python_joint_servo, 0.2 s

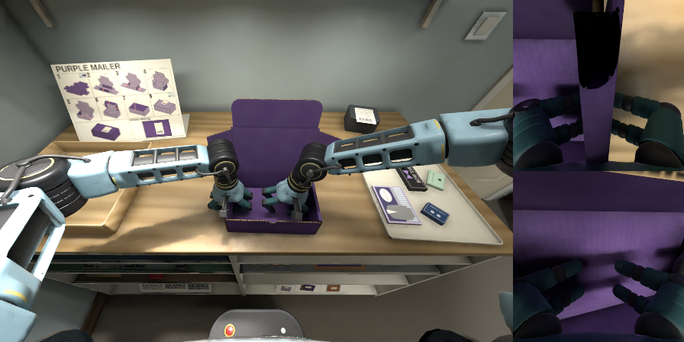R joints 111 32 -129 112 -76 44 159, 417 -71 4, 2 26 -97, 3 97 26, 36, tips 19 -26 111, 19 26 111, -19 26 111, -19 -27 111. L joints 80 32 -94 105 -100 84 162, 422 77 0, 0 0 -100, 3 100 0, 8, tips 19 12 106, 19 -12 105, -19 -12 104, -19 11 104. Torso joints 654. Base. Head 0 49. Camera 126 0 512, 66 0 -75, 0 -100 0
right.servo_j([1.936, 0.567, -2.258, 1.949, -1.331, 0.772, 2.771])
right.gripper.move(0.036)
right.move_thumb(0.019, -0.026, 0.111)
right.move_index(0.019, 0.026, 0.111)
right.move_middle(-0.019, 0.026, 0.111)
right.move_ring(-0.019, -0.027, 0.111)
left.servo_j([1.396, 0.563, -1.632, 1.836, -1.754, 1.460, 2.823])
left.gripper.move(0.008)
left.move_thumb(0.019, 0.012, 0.106)
left.move_index(0.019, -0.012, 0.105)
left.move_middle(-0.019, -0.012, 0.104)
left.move_ring(-0.019, 0.011, 0.104)
torso.move(0.654)
base.move(0.000, 0.000, 0.000)
head.move(0.000, 0.849)

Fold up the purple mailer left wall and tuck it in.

right.servo_j([1.920, 0.581, -2.263, 1.948, -1.336, 0.751, 2.756])
right.gripper.move(0.044)
right.move_thumb(0.019, -0.039, 0.116)
right.move_index(0.019, 0.027, 0.111)
right.move_middle(-0.019, 0.027, 0.111)
right.move_ring(-0.019, -0.035, 0.116)
left.servo_j([1.387, 0.559, -1.641, 1.823, -1.759, 1.452, 2.815])
left.gripper.move(0.009)
left.move_thumb(0.019, 0.013, 0.105)
left.move_index(0.019, -0.011, 0.104)
left.move_middle(-0.019, -0.011, 0.104)
left.move_ring(-0.019, 0.012, 0.104)
torso.move(0.652)
head.move(-0.002, 0.847)
